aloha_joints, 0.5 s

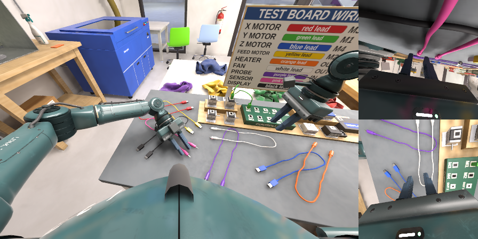R joints 81 79 -74 109 103 -90 -59, 394 -346 142, -1 25 -97, 100 -1 -1, 28. L joints 71 24 -95 80 135 -72 83, 359 -22 25, -62 -57 -53, 67 -74 1, 28. Torso joints 421. Base. Head 0 47. Camera 109 0 468, 68 0 -73, 0 -100 0
[1.238, 0.415, -1.655, 1.403, 2.352, -1.260, 1.443, 0.25, 1.406, 1.381, -1.296, 1.907, 1.805, -1.564, -1.022, 0.25, 0.421, 0.000, 0.000, 0.000, -0.001, 0.820]

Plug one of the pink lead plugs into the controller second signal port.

[1.217, 0.407, -1.658, 1.384, 2.341, -1.250, 1.430, 0.00, 1.406, 1.381, -1.296, 1.906, 1.805, -1.564, -1.023, 0.25, 0.421, 0.000, 0.000, 0.000, 0.001, 0.820]
